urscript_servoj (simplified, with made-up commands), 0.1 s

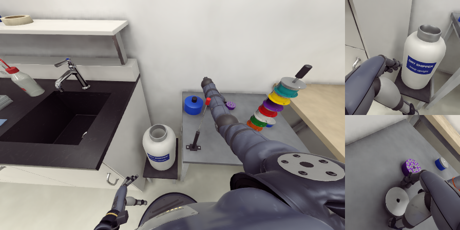R joints 48 22 0 42 -24 -93 90, 588 -548 460, 0 -1 -100, -32 -95 1, 80, tips 15 -1 124, 24 95 126, 6 94 125, -10 40 66, -21 39 59. L joints -44 26 -21 134 -2 -33 59, 262 80 432, 11 -63 -77, -98 -18 0, 96, tips 15 12 123, 21 -106 124, 4 -106 125, -13 -107 122, -28 -104 102. Torso joints 649. Base. Head -21 49. Camera 123 -28 1058, 61 -24 -75, -36 -93 0
right: servoj([0.8418, 0.3831, 0.0083, 0.7317, -0.4155, -1.6275, 1.5785])
right: rq_move(41)
right: set_thumb([0.015, -0.001, 0.124])
right: set_index([0.024, 0.095, 0.126])
right: set_middle([0.006, 0.094, 0.125])
right: set_ring([-0.010, 0.040, 0.066])
right: set_little([-0.021, 0.039, 0.059])
left: servoj([-0.7631, 0.4451, -0.3741, 2.3422, -0.0271, -0.5738, 1.0270])
left: rq_move(0)
left: set_thumb([0.015, 0.012, 0.123])
left: set_index([0.021, -0.106, 0.124])
left: set_middle([0.004, -0.106, 0.125])
left: set_ring([-0.013, -0.107, 0.122])
left: set_little([-0.028, -0.104, 0.102])
set_torso([0.649])
set_base([0.000, 0.000, 0.0000])
set_head([-0.3678, 0.8533])

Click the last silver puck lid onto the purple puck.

right: servoj([0.8400, 0.3794, 0.0021, 0.7074, -0.4208, -1.6019, 1.5882])
right: rq_move(42)
right: set_middle([0.006, 0.095, 0.125])
set_base([0.000, 0.000, 0.0001])
